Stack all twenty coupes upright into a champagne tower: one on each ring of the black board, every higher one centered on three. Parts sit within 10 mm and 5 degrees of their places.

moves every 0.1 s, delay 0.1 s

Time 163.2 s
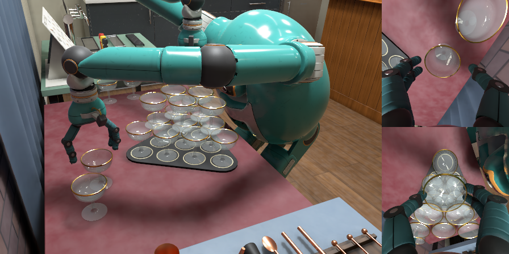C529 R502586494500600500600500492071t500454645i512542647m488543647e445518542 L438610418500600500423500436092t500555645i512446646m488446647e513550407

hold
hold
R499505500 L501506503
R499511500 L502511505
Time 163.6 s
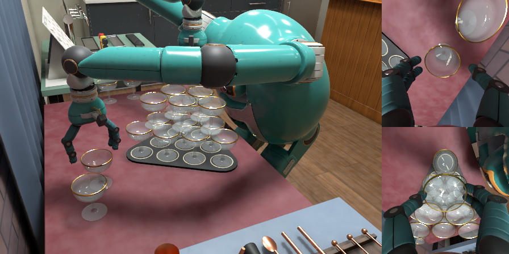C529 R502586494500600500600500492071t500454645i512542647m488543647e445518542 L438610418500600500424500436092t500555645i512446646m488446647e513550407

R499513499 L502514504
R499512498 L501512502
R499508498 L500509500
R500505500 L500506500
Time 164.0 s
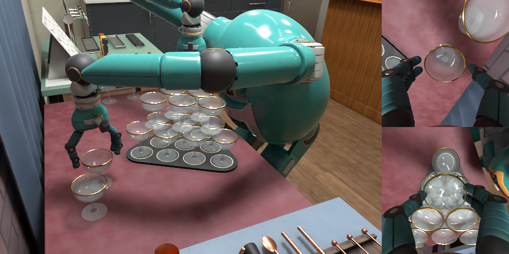C529 R502592493500600500600500492071t500454645i512542647m488543647e444521540 L439615420500600500424500436092t500555645i512446647m488446647e513552406

R500502500e501498501
hold
hold
hold
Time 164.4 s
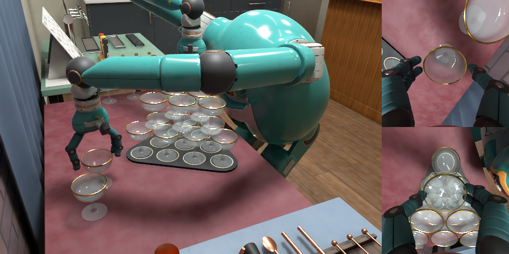C529 R502593493500600500600500492071t500454645i512542647m488543647e444521540 L439617420500600500424500436092t500555645i512446647m488446647e513553406

R500500500t500507500i500494500m500494499 L500501500t500492500i500504500m500504500
Rt500502500i500498500m500498500 Lt500484500i500512500m500512500
Rt500499500i500501500m500501500 Lt500487500i500512500
R500499500t500498500i500502500m500502500 Lt500493500i500512500m500512500
R500494500t500497500i500503500m500503500 Lt500506500i500500501m500499500
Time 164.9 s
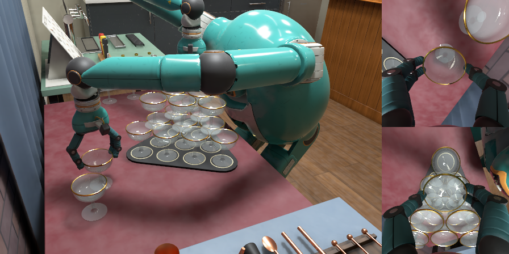C529 R502593493500600500600500492073t500453645i512543647m488543647e444521540 L439617420500600500424500436073t500544645i512454647m488454647e513553406

R499488501t500496500i500504500m500504500 Lt500501500i500501500m500501500
R494482503500501500500t500491500i500509500m500509500 Lt500495500i500503500m500502500
R487480507500503500500t500494500 Lt500495500i500505500m500504500
R475487512500505500500i500506500 L500494500t500492499i500509499m500509499
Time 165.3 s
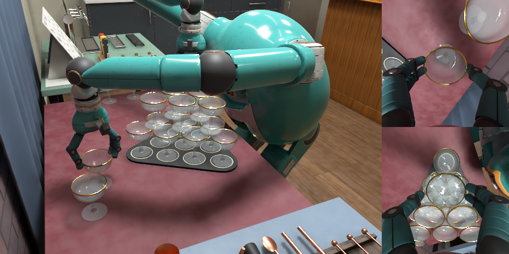C529 R501588494500600500600500491083t500448645i512548647m488548647e444520543 L439617420500600500423500436074t500547646i512455647m488455647e513553406

R463496518500506500500e493511547 L500486500t500492499
R458502522500508500500e495515552 L500472501t500491499i500509499m500509499
R458505523500510500500e498517552 L501460502
R459507524500511500500e502518549 L503452503
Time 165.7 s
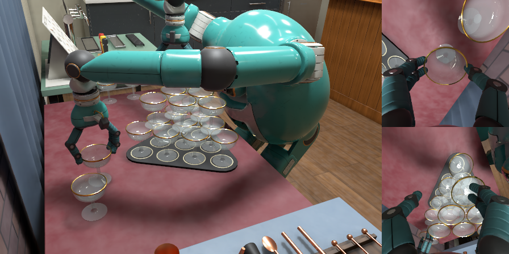C529 R486585500500600499598500482092t500445645i512554647m488553647e442524562 L439611420500600500424500436072t500546645i512457646m488457646e513550406

R460508525500511500500e506518547 L504450504t500491500
R462509528500511500500e510518547 L507451508
R463509530501511501500e513516545 L511452511
R466509532501511501500e517513543 L516454515
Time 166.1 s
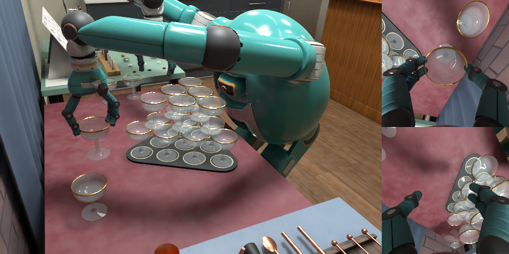C529 R467589513501600499593499464092t500444645i512554647m488554647e445533588 L441587422500600500424500436072t500546645i512457646m488457646e516537408

R469509535500511500500 L520458519
R471509537500510500500 L524463524500500499500
R474509539500510501500 L528469527
R478509541500511501500 L532476530
